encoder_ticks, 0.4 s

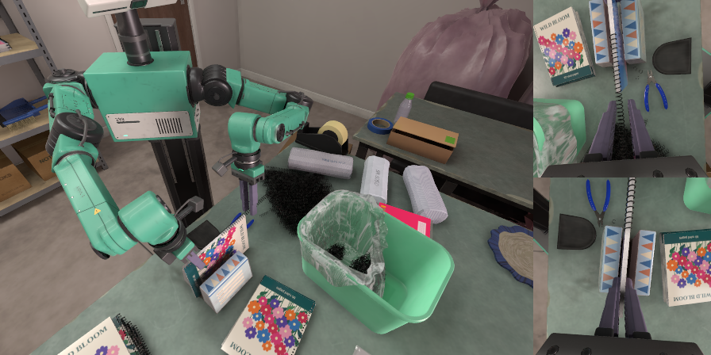R joints 93 -17 -127 22 -39 79 -101, 492 135 125, -13 21 -97, 73 68 5, 6. L joints -8 71 17 128 -107 96 -18, 360 268 153, 24 0 -97, -72 -67 -18, 18. Torso joints 713. Camera 832 251 708, -73 10 -68, 12 99 1
3103,1853,607,2295,1602,2947,894,6,1956,2855,2245,3500,826,3142,1847,18,713

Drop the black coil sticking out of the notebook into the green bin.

3096,1849,604,2285,1603,2948,892,4,1842,2797,2276,3489,746,3086,1794,18,713
